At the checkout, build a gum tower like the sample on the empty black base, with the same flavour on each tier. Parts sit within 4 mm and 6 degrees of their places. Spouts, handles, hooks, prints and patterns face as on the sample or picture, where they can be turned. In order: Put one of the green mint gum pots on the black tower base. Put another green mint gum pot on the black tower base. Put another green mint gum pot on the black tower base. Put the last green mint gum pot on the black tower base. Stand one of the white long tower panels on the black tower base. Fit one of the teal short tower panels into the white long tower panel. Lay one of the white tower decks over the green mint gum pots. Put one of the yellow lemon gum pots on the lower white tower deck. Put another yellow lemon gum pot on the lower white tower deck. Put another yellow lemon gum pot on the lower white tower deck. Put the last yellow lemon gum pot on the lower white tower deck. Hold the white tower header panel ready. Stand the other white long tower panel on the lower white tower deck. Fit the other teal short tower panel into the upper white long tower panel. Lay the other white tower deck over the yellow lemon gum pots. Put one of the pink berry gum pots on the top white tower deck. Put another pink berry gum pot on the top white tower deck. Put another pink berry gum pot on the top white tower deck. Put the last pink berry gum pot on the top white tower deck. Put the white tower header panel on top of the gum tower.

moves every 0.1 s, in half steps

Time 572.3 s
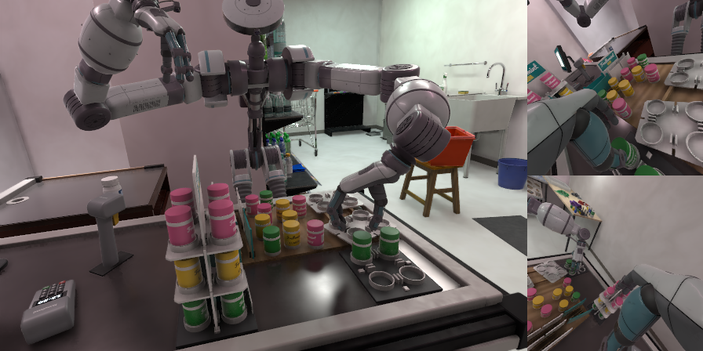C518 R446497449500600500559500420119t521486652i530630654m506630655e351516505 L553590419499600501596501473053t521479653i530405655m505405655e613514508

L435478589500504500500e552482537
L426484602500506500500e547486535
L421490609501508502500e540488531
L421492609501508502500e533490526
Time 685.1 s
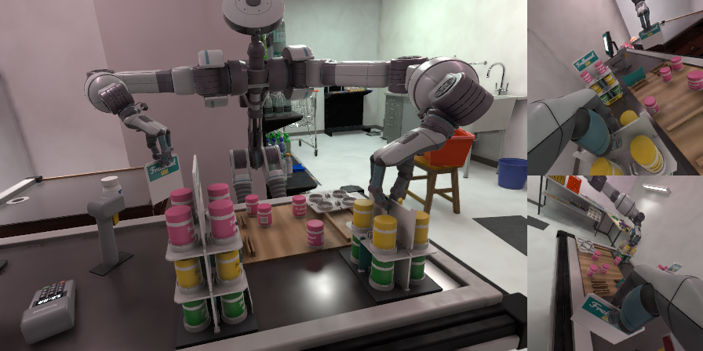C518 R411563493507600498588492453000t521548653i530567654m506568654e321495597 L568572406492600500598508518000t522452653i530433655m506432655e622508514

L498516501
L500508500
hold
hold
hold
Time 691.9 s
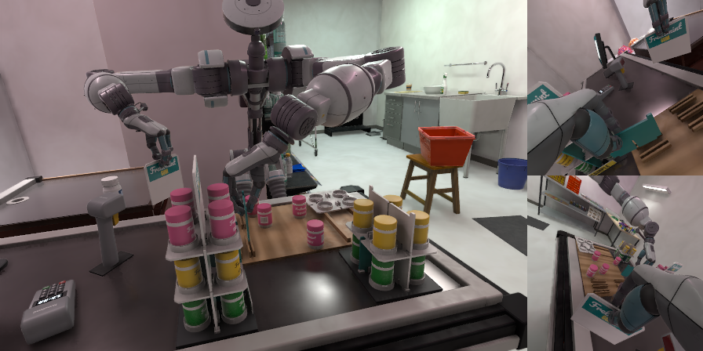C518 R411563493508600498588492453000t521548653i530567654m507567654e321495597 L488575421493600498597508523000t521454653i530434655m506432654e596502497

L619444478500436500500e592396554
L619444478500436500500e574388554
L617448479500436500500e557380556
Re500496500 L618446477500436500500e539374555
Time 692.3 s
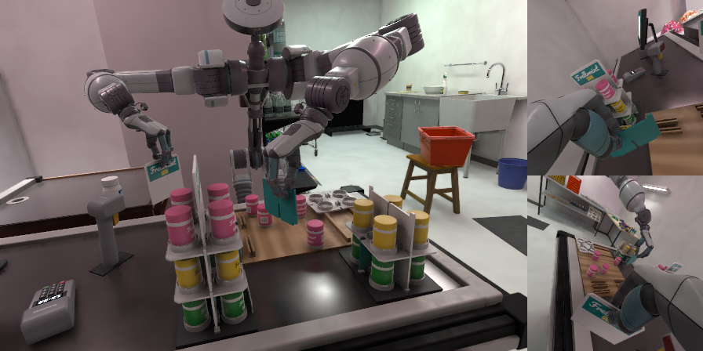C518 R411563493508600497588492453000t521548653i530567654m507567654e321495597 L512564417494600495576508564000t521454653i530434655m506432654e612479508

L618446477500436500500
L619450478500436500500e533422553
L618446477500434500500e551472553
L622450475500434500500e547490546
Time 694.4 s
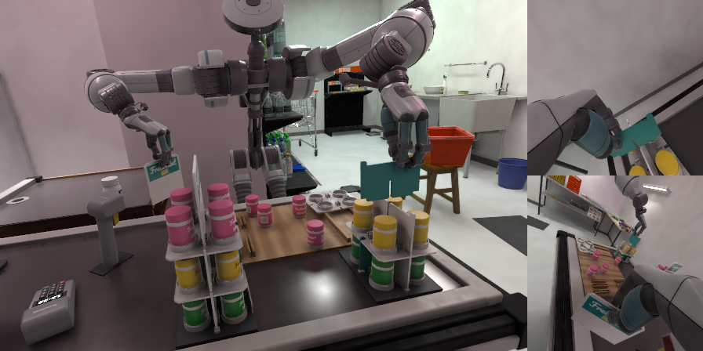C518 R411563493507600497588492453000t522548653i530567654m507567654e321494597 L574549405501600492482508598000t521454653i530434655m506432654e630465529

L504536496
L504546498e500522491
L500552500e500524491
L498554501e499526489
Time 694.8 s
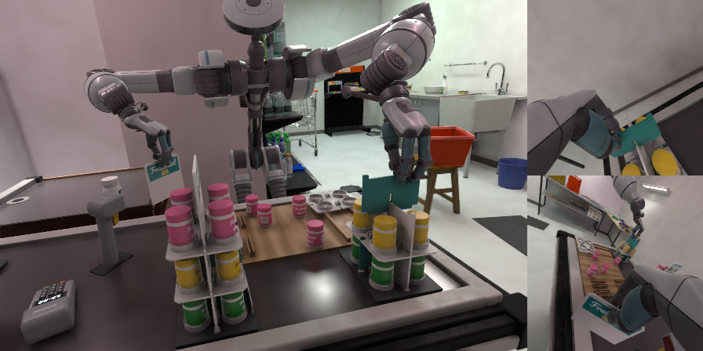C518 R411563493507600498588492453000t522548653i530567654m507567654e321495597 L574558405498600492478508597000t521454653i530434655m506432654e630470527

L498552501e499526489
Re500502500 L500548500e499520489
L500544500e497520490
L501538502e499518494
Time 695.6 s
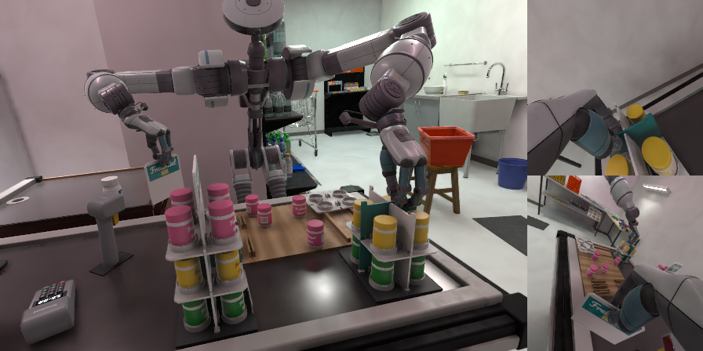C518 R411563493507600497588492453000t522548653i530567654m507567654e321495597 L574572405498600491478508597000t521453653i530434655m506432654e630477524

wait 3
Lt501495499i500504499m500501500
L500498500t499500500i500501500m500501500
Lt500501500i500499500m500499500
hold
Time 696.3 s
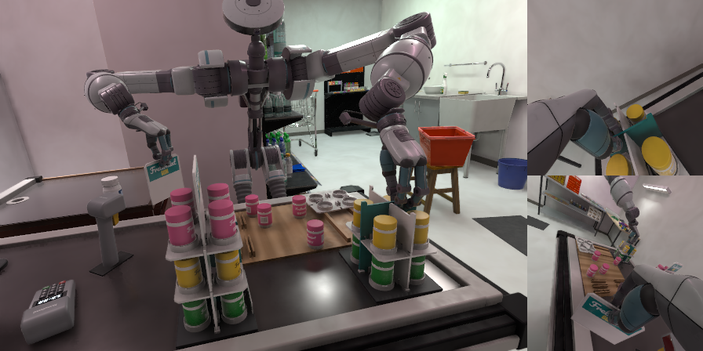C518 R411563493507600498588492453000t522548653i530567654m507567654e321495597 L574572405498600491478508597003t521455653i530433655m506431654e630477524

Lt500500499i500499500m500498500
Lt500501500i500499500
Lt500505500i500494500m500495500
L500498500t500509500i500487500m500492500
L500486500t500511500i500486500m500489500
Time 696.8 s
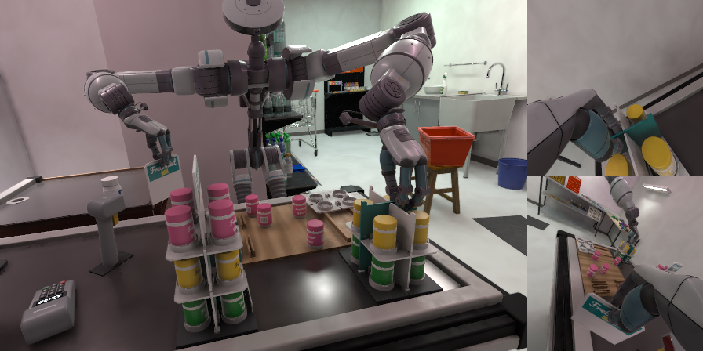C518 R411563493507600498588492453000t522548653i530567654m507567654e321495597 L574572405498600491478508597013t521460653i530427655m506426654e630477524

L500470500500502500500t500511500i500487499m500488500
L499444507500508500500t500511500i500489499m500488500e506468517
L497428517502516499500t500511500i500489500m500488500e514460529
L495434538502532499500t500512500i500489500m500489500e530466546
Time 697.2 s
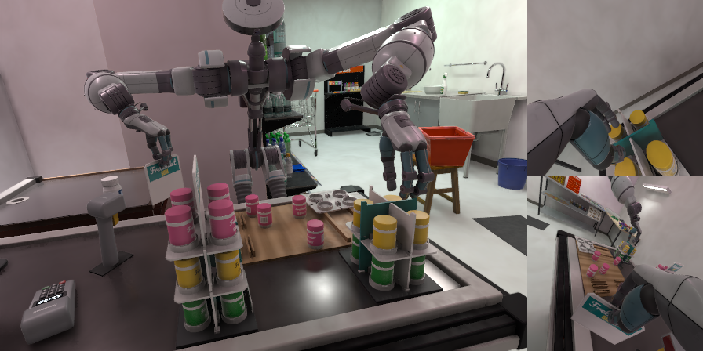C518 R411563493507600498588492453000t522548653i530567654m507567654e321495597 L574562406498600491484508598042t521473653i530411654m506411654e632472528

L490456556503548501500t500512500i500489500m500489500e539476556
L491488567503558501500t500512500i500489500m500489500e542492557
L489498568503562501500t500512500i500489500m500489500
L488508566504564500500t500511500i500489500m500489500
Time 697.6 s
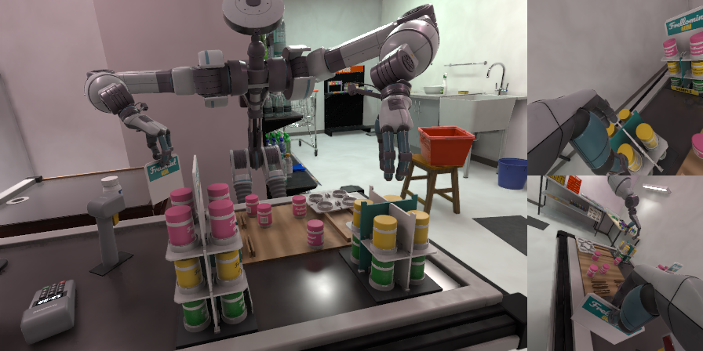C518 R411563493507600497588492453000t522548653i530567654m507567654e321495597 L571557419496600493522507597071t521488653i530397654m506397654e639469539

L488516564504562500500t500511500i500490500m500489500e542556539
Re500502500 L488522564503562501500t501511500i500490500m500489500e546592538
L489526568503566501500t501510500i500490500m500490500e541612533
L490530570503570501500t500506500e531608527
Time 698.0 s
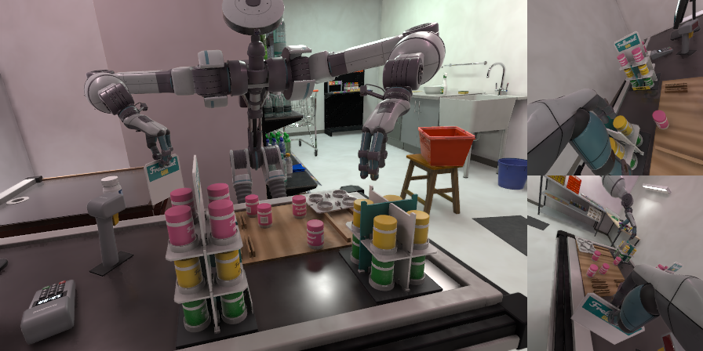C518 R411563493507600498588492453000t522548653i530567654m507567654e321495597 L568560433496600497562505578098t522502653i530383654m506383654e648484547

L488532573504574500500t500502500e516580514
Rt501516494m500495498 L485538577504576500500e507558505
L482530576502578499500e497540495
L483540578504578498500e494540487
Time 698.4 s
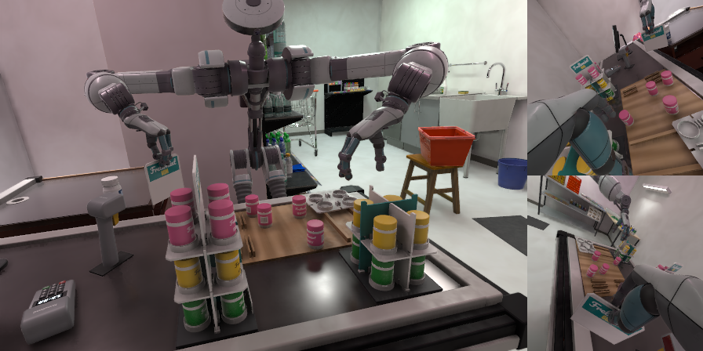C518 R411563493507600498588492453000t522548653i530567654m506568655e321495597 L565566448496600499593504536104t521504653i530380654m506380654e650497549

L484534575504578498500e491530482
L486542579505576497500e485528474
L485536577504578498500e485522474
L485536577502578499500e480516470
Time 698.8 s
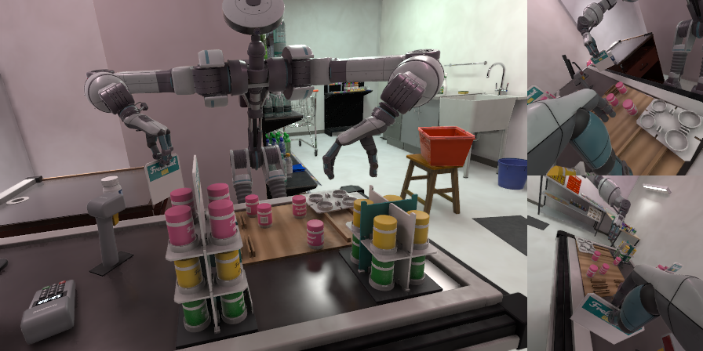C518 R411563493507600497588492453000t522548653i530567654m506568655e321495597 L562573463498600501598502482104t521504653i530380654m506380654e648502546

L483544578503578496500e479522468
L484538575501578497500e479514468
L485544577501578497500e479514468
L486544574501576497500e477514467
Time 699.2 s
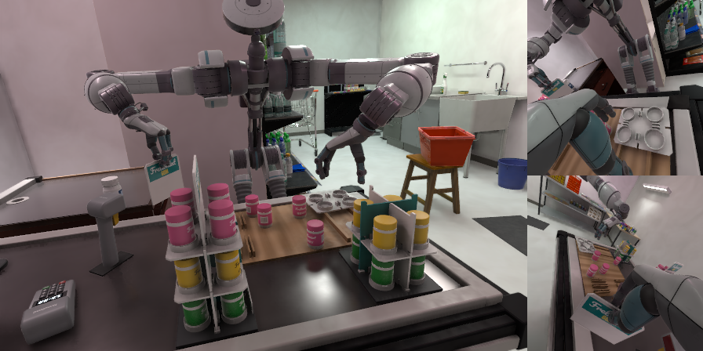C518 R411563493507600498588492453000t522548653i530567654m506568655e321496597 L559580477499600501578501438104t521504653i530380654m506380654e645506540

L486546570501574497500e474518466
L487552567501570497500e476520470
L489556559501556497500e481522476
L492558547501538497500e485522483
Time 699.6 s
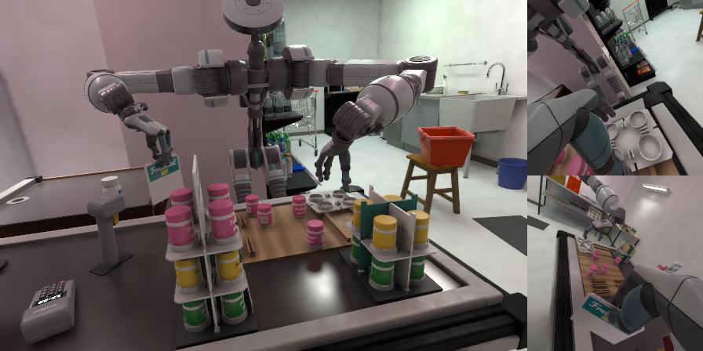C518 R411563493507600498588492453000t522548653i530567654m506568655e321495597 L556591492500600499535499406104t521504653i530380654m506380654e641509535

L495548530502520499500
L498532514502508499500
L500518504
hold
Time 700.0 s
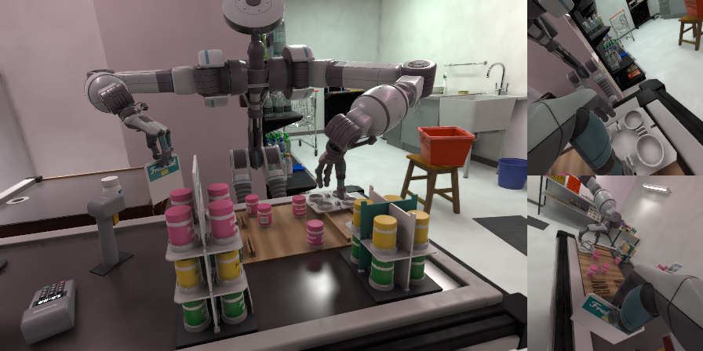C518 R411563493507600498588492453000t522548653i530567654m506568655e321495597 L556598496501600500526500403104t521504653i530380654m506380654e640513534

hold
L500500500
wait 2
Lm500501500
Lt500502500i498497500m500516498
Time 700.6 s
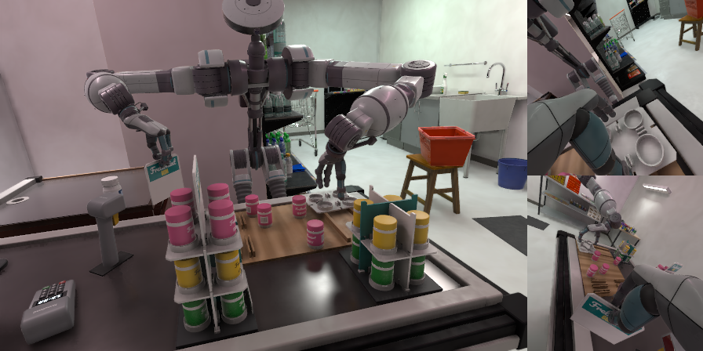C518 R411563493507600498588492453000t522548653i530567654m506568655e321495597 L555599496501600500526500403103t521504653i530380654m506381654e640513534

Lt500505500i495494500m501544483
Lt500508499i493492499m502559455
Lt500507499i494494498m502544446
Lm502520463
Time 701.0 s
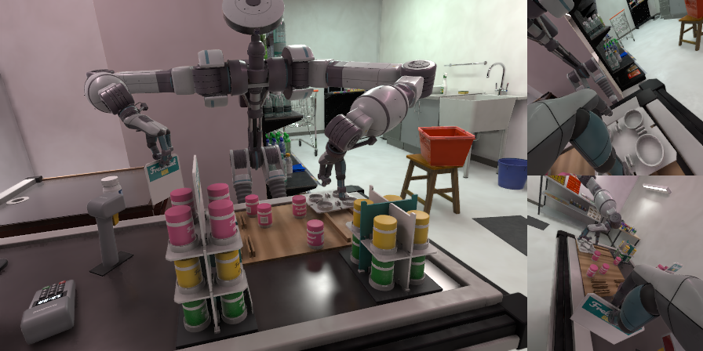C518 R411563493507600497588492453000t522548653i530567654m506568655e321495597 L555599496501600500526500403085t521513652i523372654m508443604e640513534

hold
Lm501502493
hold
L500504500t500498501i499504501m500500496
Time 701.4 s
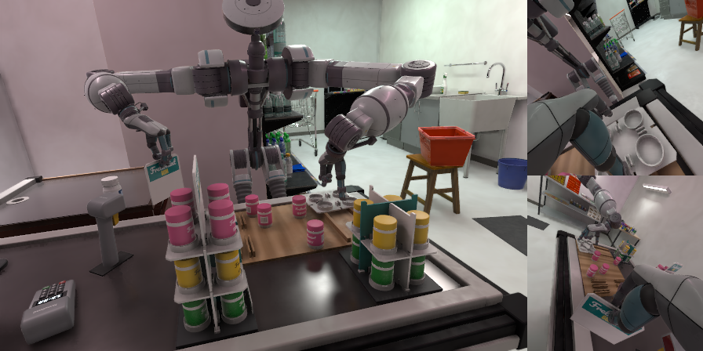C518 R411563493507600497588492453000t522548653i530567654m506568655e321495597 L555599496501600500526500403083t521513652i522374654m509446594e640513534

L500512500498502501500t500494501i499505501
L500520500t500493501i499505500
L501526502t500494501i500501499
L500526500
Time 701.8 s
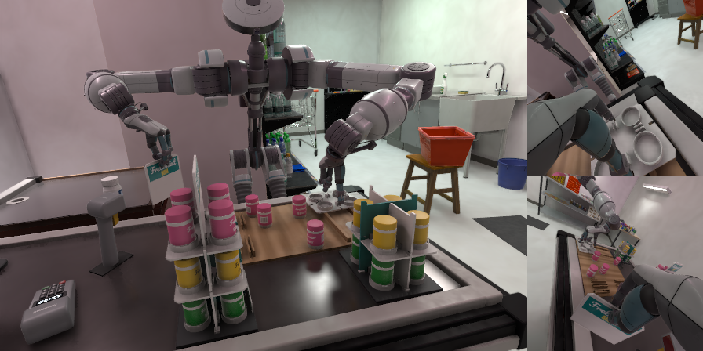C518 R411563493507600497588492453000t522548653i530567654m506568655e321495597 L556603496501600500525499403071t521507653i521385657m509446593e639515534

L500522500i500496498
L500514500i500495498
Lt500499499i500495498
Lt500499500i500495499m500500499
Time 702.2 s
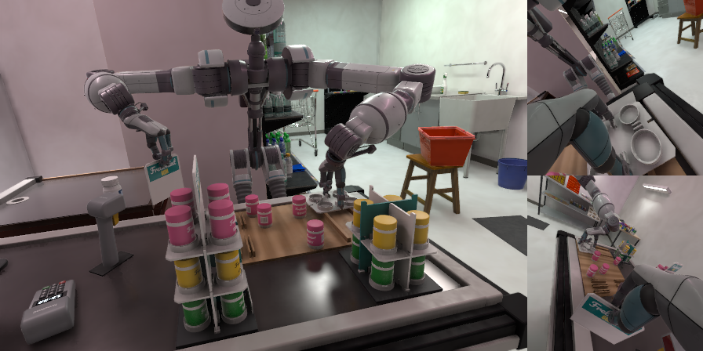C518 R411563493507600497588492453000t522548653i530567654m506568655e321495597 L556606496501600500525499403069t522504653i522385657m509446593e639517534

Lt500494502i500500499m500500496
Lt500490502i500506500
Lt500499499i500496498m500500501
Lt500503499
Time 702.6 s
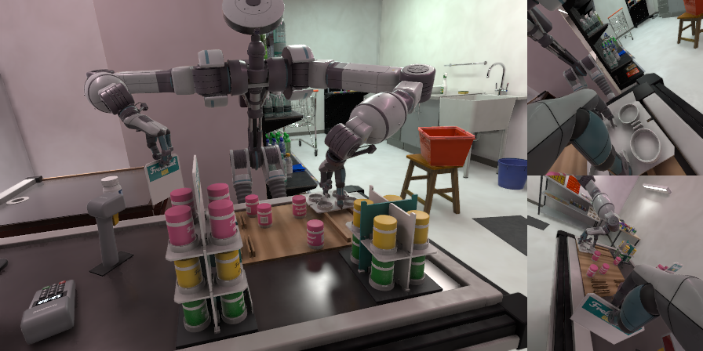C518 R411563493507600498588492453000t522548653i530567654m506568655e321495597 L556606496501600499525499403065t522500654i521383655m509446591e639517534

Rt502516494i499491496m500494497 L500500500t500502500i500501500m500500502
Lt500489501i501515501m500500496
Lt500502499i500500499m500500501
Lt500506499i500495499
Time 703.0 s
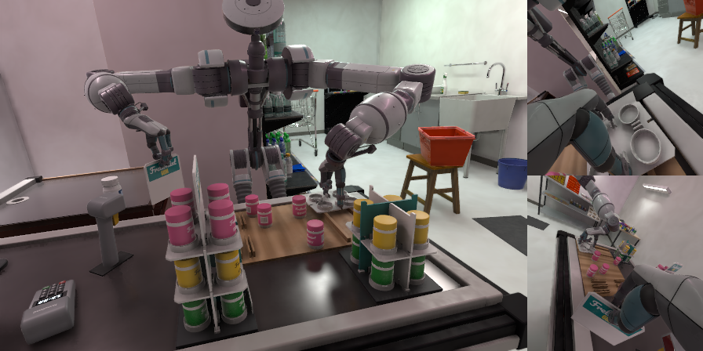C518 R411563493507600498588492453000t522548653i529568654m506567654e321495597 L556606496501600499525499403065t521501654i522385655m509446591e639517534

Lt500498501i500503501m500500501
Lt500485501i500516501m500500496
Lt500479501i501521501
Li501517500m500500496
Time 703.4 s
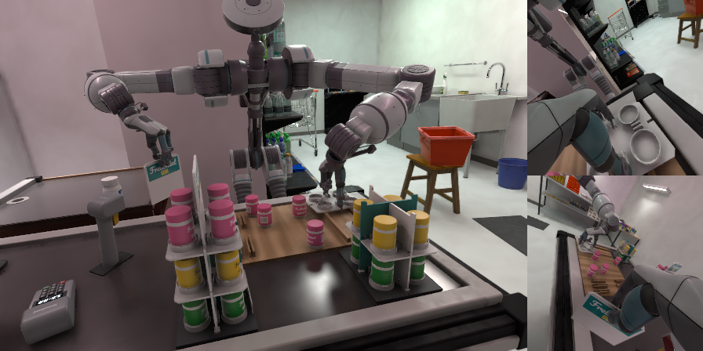C518 R411563493507600498588492453000t522548653i529568654m506567654e321495597 L556606496501600499525499403061t521499654i521389655m509446588e639517534

L500494500m500500496
L500480500t501484501m500500496e504482500
L502458495500496500500m500500496
L502430486500490500500t501483501m500500496
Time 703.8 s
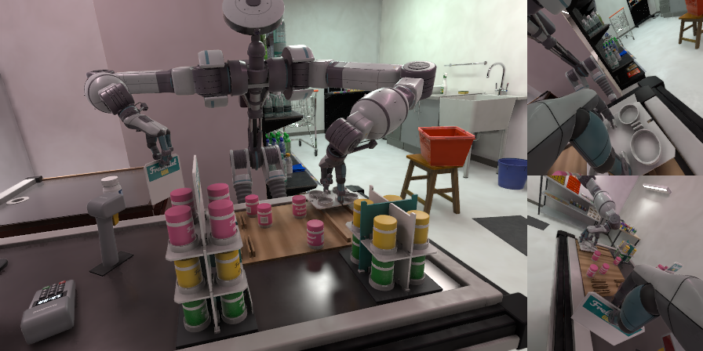C518 R411563493507600498588492453000t522548653i529568654m506567654e321495597 L556600496501600499527499404061t521499654i521389655m509446583e640514534

L503406470500480500500e512460510
L505392448500466500500m500500497e512452510
L510392426500454500500e507456505
L512404409501450502500m500499498e502462499
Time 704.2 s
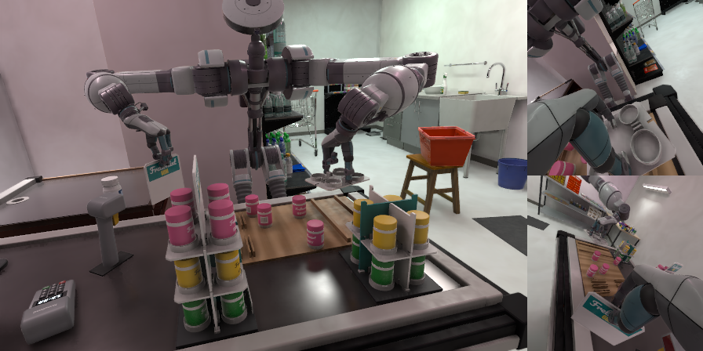C518 R411563493507600497588492453000t522548653i529568654m506567654e321495597 L557578484501600499551499414061t521499654i521389655m509445580e642505535

L513414397501448502500e496466491
L514424390500450500500e486468480
L514432385499450498500e481474476
L514436381497450499500e477474471
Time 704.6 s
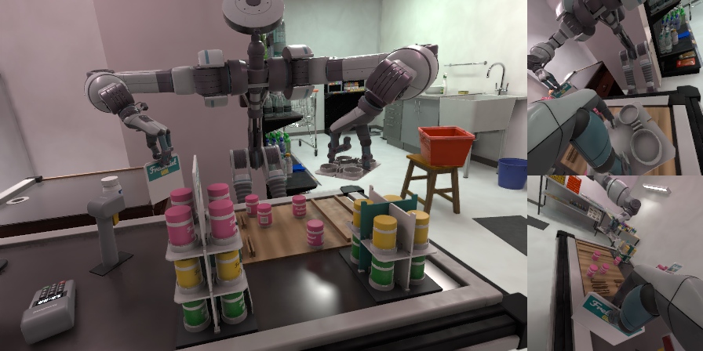C518 R411563493507600497588492453000t522548653i529568654m506567654e321495597 L560563461501600501578500438062t521499654i521389655m509445579e639499532

L513440379498448501500e477478471
L515442378498448501500e473478469
L515444378497450499500e466476463
L516446376497450499500e461472462
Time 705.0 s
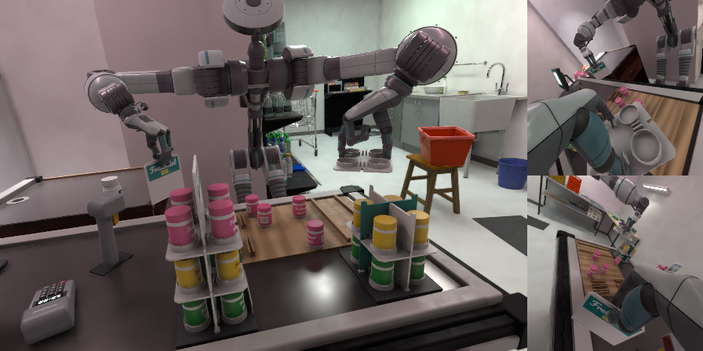C518 R411563493507600497588492453000t522548653i529568654m506567654e321495597 L563552439500600501594500466062t521499654i521389655m509445579e633494524

L513458375497450499500e456480457
L514478377497452499500e453492454
L514504385496456497500e452500457
L512532404496460497500e461512466
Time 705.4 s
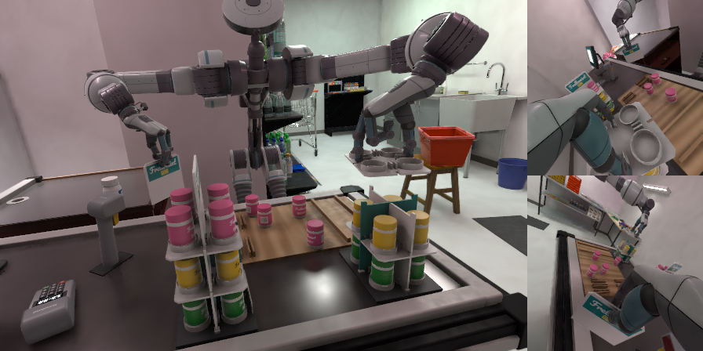C518 R411563493507600497588492453000t522548653i529568654m506567654e321495597 L567547411500600501600500503062t521499654i521389655m509445579e623492515

L509560433496468497500e475524477
L505576462497480499500e488536486
L504564482497490499500e496526497
Rt501515495 L502548495497496499500e501522502
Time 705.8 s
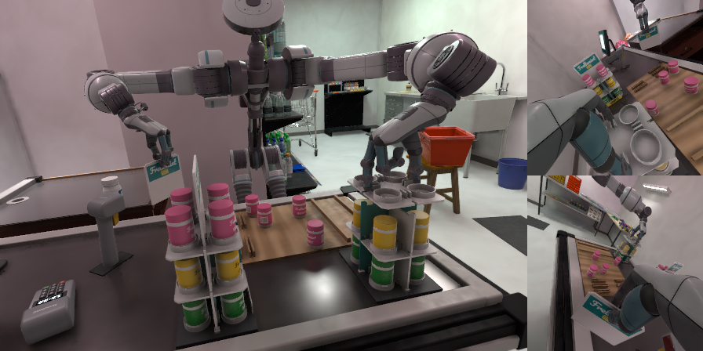C518 R411563493507600498588492453000t522548653i529568654m506567654e321495597 L568559404500600502599500516062t521499654i521389655m509445579e618497511

L500524500
hold
hold
L499498498
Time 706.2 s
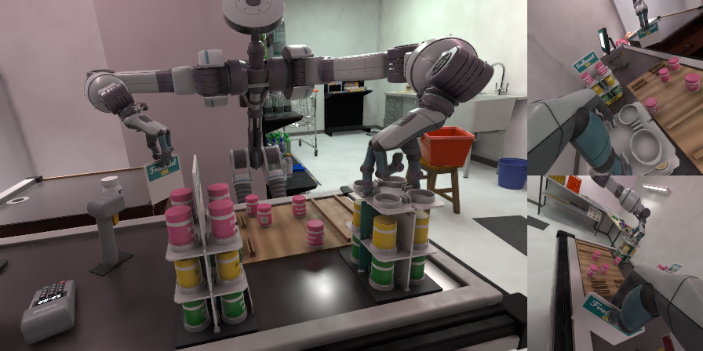C518 R411563493507600497588492453000t521548653i529568654m506567654e321495597 L568562404500600500599500516062t521499654i521389655m509445579e619499511

hold
L500500500
hold
hold
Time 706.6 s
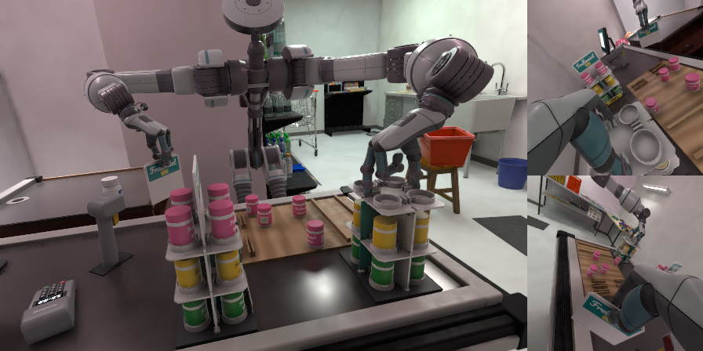C518 R411563493507600498588492453000t521548653i529568654m506567654e321495597 L568562404500600500599500516062t521499654i521389655m509445579e619499511

hold
hold
hold
hold
hold
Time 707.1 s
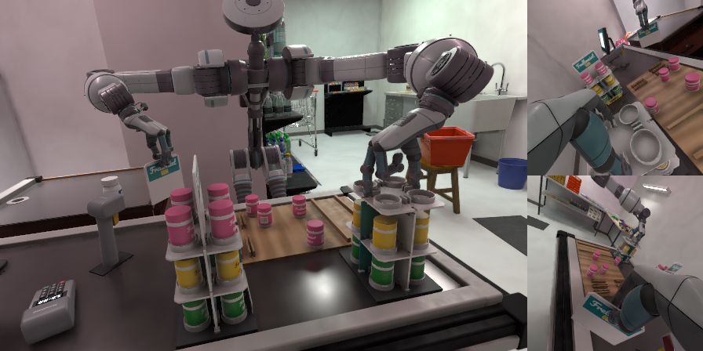C518 R411563493507600498588492453000t521548653i529568654m506567654e321495597 L568562404500600500599500516062t521499654i521389655m509445579e619499511

L498504501
L498508501
hold
L500504500
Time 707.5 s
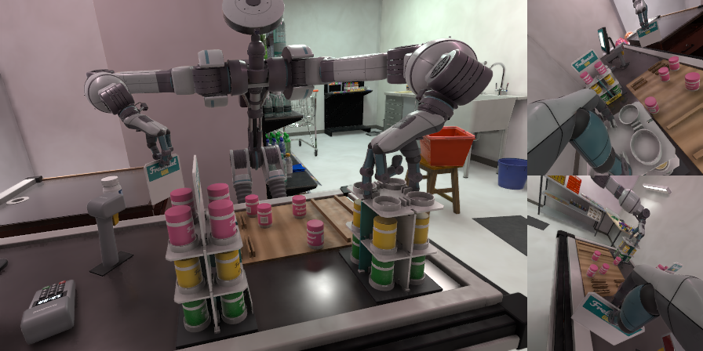C518 R411563493507600498588492453000t521548653i529568654m506567654e321495597 L568563404500600500599500516062t521499654i521389655m509445579e619500511

hold
L500504500
L500504500
L500506500
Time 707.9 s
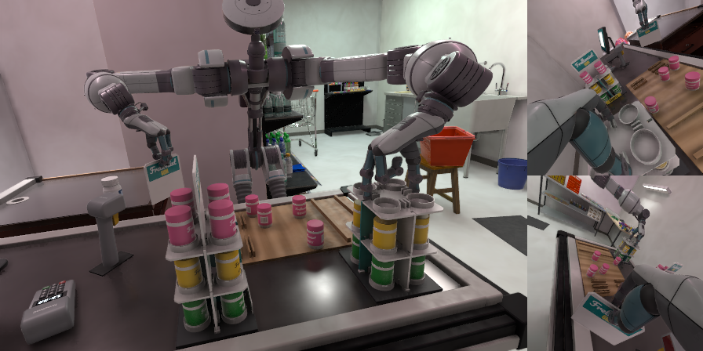C518 R411563493507600498588492453000t521548653i529568654m506567654e321495597 L568564404500600500599500516062t521499654i521389655m509445579e619500511

L501504502
hold
hold
L500500500
hold
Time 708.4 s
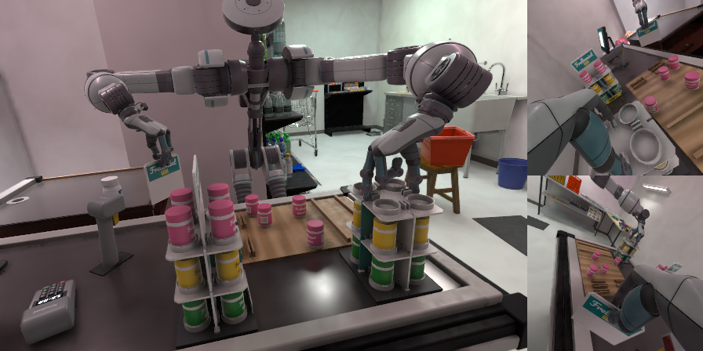C518 R411563493507600497588492453000t521548653i529568654m506567654e321495597 L568565404500600500599500516062t521499654i521389655m509445579e619500511

hold
hold
L500492500
L500486500
L500484500
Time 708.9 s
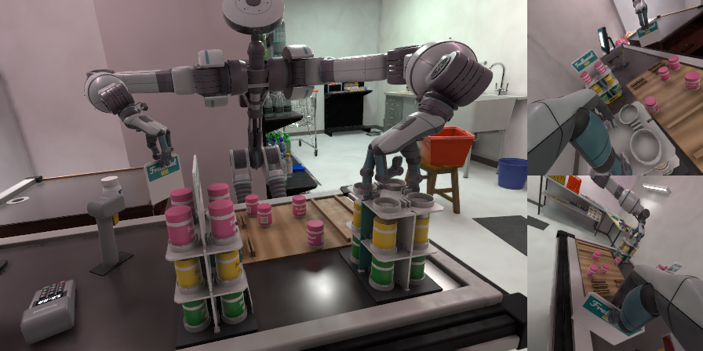C518 R411563493507600498588492453000t521548653i529568654m506567654e321495597 L568563404500600500599500516062t521499654i521389655m509445579e619500511

L500490500
L500494500
L500496500
hold
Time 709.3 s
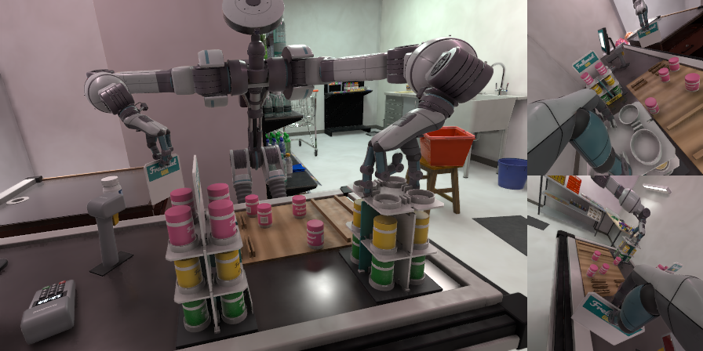C518 R411563493507600498588492453000t521548653i529568654m506567654e321495597 L568562404500600500599500516062t521499654i521389655m509445579e619499511

hold
hold
hold
hold
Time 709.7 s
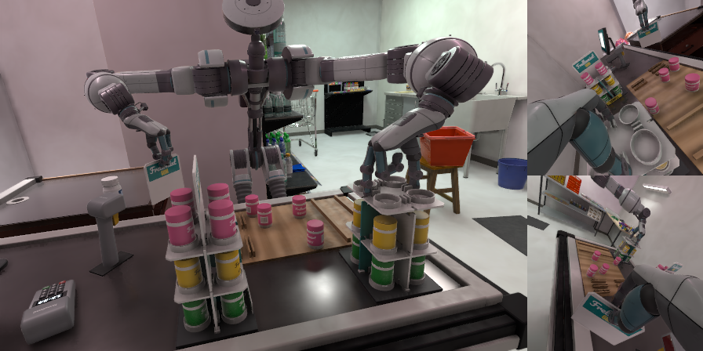C518 R411563493507600498588492453000t521548653i529568654m506567654e321495597 L568562404500600500599500516062t521499654i521389655m509445579e619499511

hold
hold
hold
L500504500501500502500
L500508500
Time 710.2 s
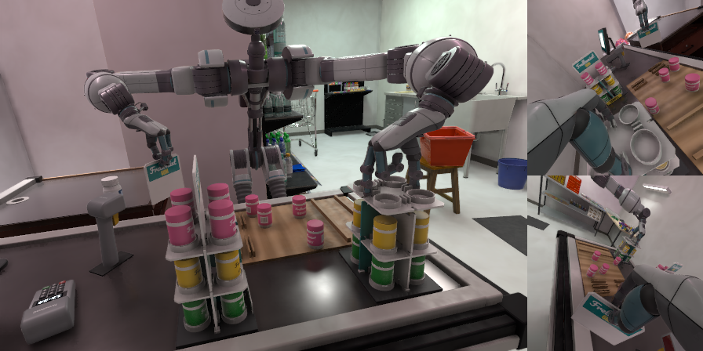C518 R411563493507600498588492453000t521548653i529568654m506567654e321495597 L568562404500600500599500516062t521499654i521389655m509445579e619500511

L500510500
hold
L498504501
hold
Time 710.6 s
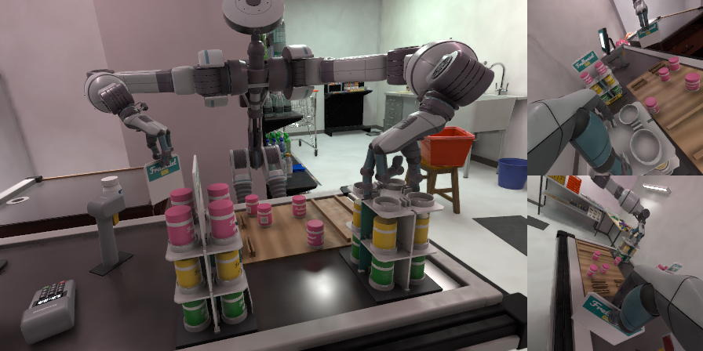C518 R411563493507600498588492453000t521548653i529568654m506567654e321495597 L568564404500600501599500516062t521499654i521389655m509445579e619501511

L500506500
L500506500
hold
hold
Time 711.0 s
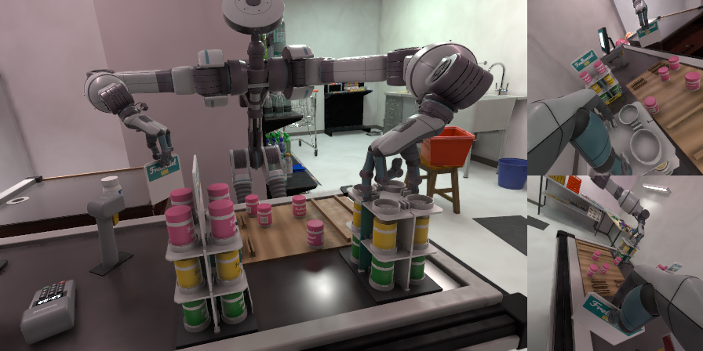C518 R411563493507600498588492453000t521548653i529568654m506567654e321495597 L568565404500600501599500516062t521499654i521389655m509445579e619501511

hold
hold
hold
Lt500491501i501508501
